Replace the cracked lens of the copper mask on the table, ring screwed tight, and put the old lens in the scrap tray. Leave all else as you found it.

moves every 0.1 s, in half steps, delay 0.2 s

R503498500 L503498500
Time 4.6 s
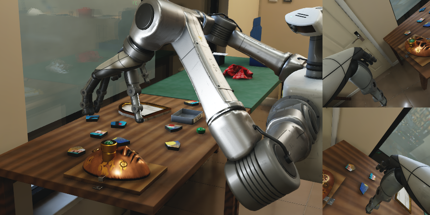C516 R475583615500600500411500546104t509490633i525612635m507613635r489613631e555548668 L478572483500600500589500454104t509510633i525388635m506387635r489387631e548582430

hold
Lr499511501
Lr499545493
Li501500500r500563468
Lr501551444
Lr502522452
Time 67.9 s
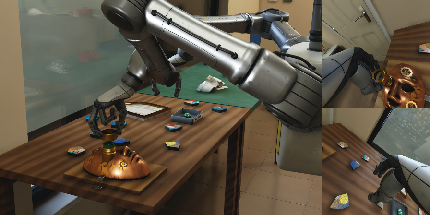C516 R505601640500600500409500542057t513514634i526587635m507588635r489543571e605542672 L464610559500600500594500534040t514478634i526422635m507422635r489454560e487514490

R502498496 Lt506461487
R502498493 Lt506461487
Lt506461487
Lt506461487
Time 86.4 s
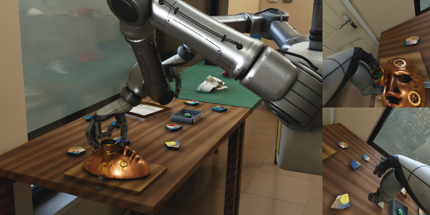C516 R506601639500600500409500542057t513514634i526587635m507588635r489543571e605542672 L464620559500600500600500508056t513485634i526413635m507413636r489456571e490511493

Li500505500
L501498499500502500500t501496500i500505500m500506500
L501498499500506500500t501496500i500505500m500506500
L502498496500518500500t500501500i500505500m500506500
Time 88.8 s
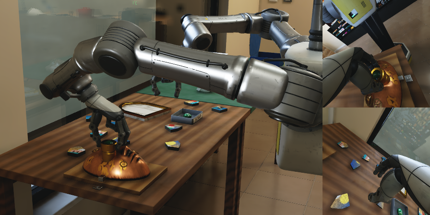C516 R506601640500600500409500542057t513514634i526587635m507588635r489543571e605542672 L464620559500600501403500523041t514478634i526422636m506422635r489454560e480540498

L500498497499608501500t501472492
L500498497499608501500t501472492
L500498497499608501500t501471492e533448532
L500498497500608503500t501471492
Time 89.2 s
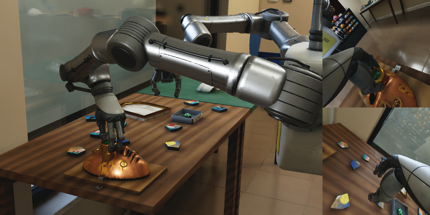C516 R506601639500600500409500542057t513514634i526587635m507588635r489543571e605542672 L464620559501600501450500587041t514479634i526422635m506422635r489454560e487539512

L500498497500608503500t501471493
L500498497500608500500t501471493
L500498497500606500500t501471493
L500498497500606500500t501471492e512446472
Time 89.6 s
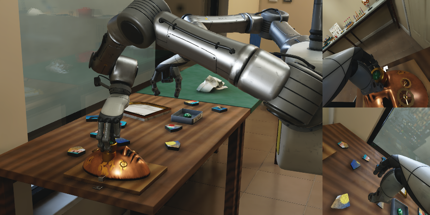C516 R506601639500600500409500542057t513514634i526587635m507588635r489543571e605542672 L464620559500600500529500596041t514479634i526422635m506422635r489454560e492526515

L500498497499608501500t501470492m500514496
L501498499500608503500t501470492
L501498499501598501500t501471492
L502498496500562500500t501471492
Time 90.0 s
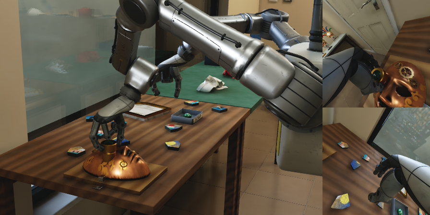C516 R506601639500600500409500542057t513514634i526587635m507588635r489543571e605542672 L463620559500600500590500544041t514479634i526422635m506423635r489454560e495513508

Lt501471492
L501496504500504500500t500471492m501511496
Lt500471492
Lt500471492
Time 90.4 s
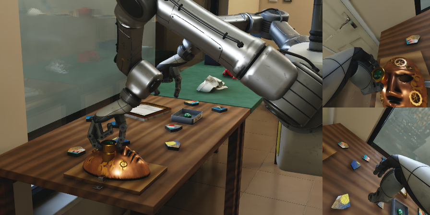C516 R505601639500600500409500542057t513514634i526587635m507588635r489543571e605542672 L464620558500600499600500508040t514479634i525422635m506425635r489454560e493509499

L501498501503500500500t500478495i499512498m501508497
Lt500492499i500504499m500503499
Lt500501500i500500499m500499500
L500496503500498500500i500499500
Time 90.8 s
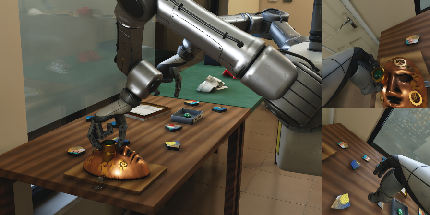C516 R505601639500600500409500542057t513514634i526587635m507588635r489543571e605542672 L464620558500600500600500508040t514479634i525421635m506424635r489454560e493509499

Lt500501500
L501496501501496499500m501500500
Lt500502500i500498500m500498500
L501488499t499505499i500494500m500492499r500501503
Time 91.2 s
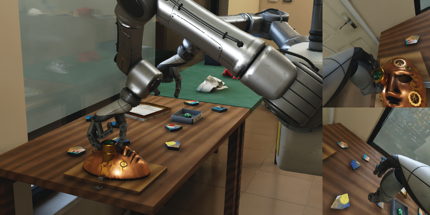C516 R506601640500600500409500542057t513514634i526587635m507588635r489543571e605542672 L463620559500600499600500508045t513481634i526419635m505422636r489454560e493509500

L502476496501498501500t499508500i500490500m501488499r500501506
L503458492t499509500i500489500m501487499r500501506
L503444486t499509500i500489500m501490500r500501506e512468478
L505434473t499505500i500494500r500501505e514460465
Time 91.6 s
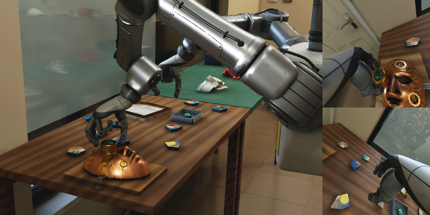C516 R505601640500600500409500542057t513514634i526587635m507588635r489543571e605542672 L464617559500600500600500510061t512488634i526411635m506411635r489455564e494507498

L508432462i500498500r500501504e514458451
L511438451e514460442
L511446445
L510458455
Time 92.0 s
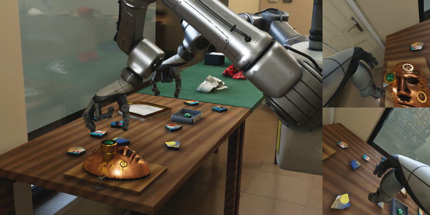C516 R506601639500600500409500542057t513514634i526587635m507588635r489543571e605542672 L465603553500600500600500510075t511494634i526404635m507404635r489456571e497498490

L506472469
L502486484
hold
L501500499
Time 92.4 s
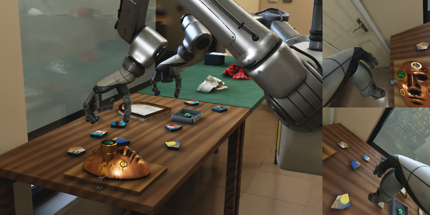C516 R506601639500600500409500542057t513514634i526587635m507588635r489543571e605542672 L466595545500600501600500510075t511494634i526404635m507404635r489456571e500491479

hold
hold
hold
L502498496
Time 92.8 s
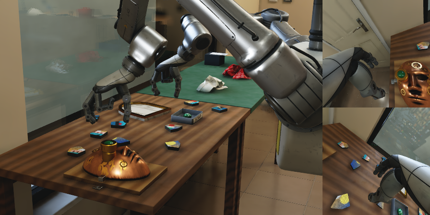C516 R505601639500600500409500542057t513514634i526587635m507588635r489543571e605542672 L466595545500600500599500510075t511494634i526404635m507404635r489456571e500491479

hold
hold
hold
hold
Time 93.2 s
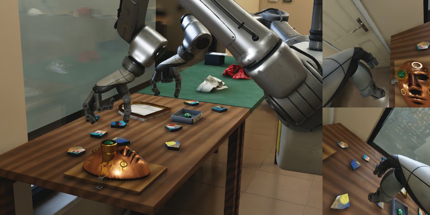C516 R505601639500600500409500542057t513514634i526587635m507588635r489543571e605542672 L466595545500600500599500510075t511494634i526404635m507404635r489456571e500491478

hold
hold
hold
hold
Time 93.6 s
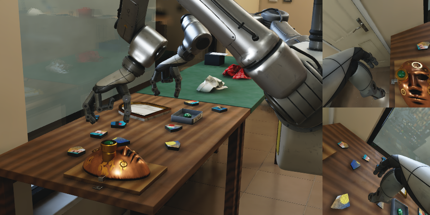C516 R505601639500600500409500542057t513514634i526587635m507588635r489543571e605542672 L466595545500600500599500510075t511494634i526404635m507404635r489456571e500491478

done
